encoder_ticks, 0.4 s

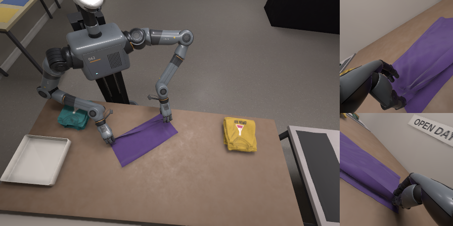R joints -17 39 -41 122 -30 -52 65, 432 -166 28, 26 -1 -97, 97 0 26, 0, tips 17 43 124, 24 53 126, 6 50 126, -13 48 121. L joints 62 84 -108 130 11 -43 97, 453 215 63, -7 -1 -100, -99 11 7, 52, tips 17 -12 124, 27 -81 125, 6 -80 125, -15 -78 121. Torso joints 702. Base. Camera 908 -82 1085, -39 30 -87, 50 86 7
1856,2493,1583,3440,1709,1461,2787,0,17,43,124,24,53,126,6,50,126,-13,48,121,2756,3006,819,3533,2178,1556,3148,52,17,-12,124,27,-81,125,6,-80,125,-15,-78,121,702,0,0,2048

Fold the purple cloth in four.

1855,2493,1583,3440,1709,1461,2788,0,21,74,109,22,34,117,6,39,120,-13,48,121,2734,2977,844,3501,2136,1534,3203,40,17,-18,124,25,-74,125,6,-73,125,-15,-73,121,702,0,0,2048
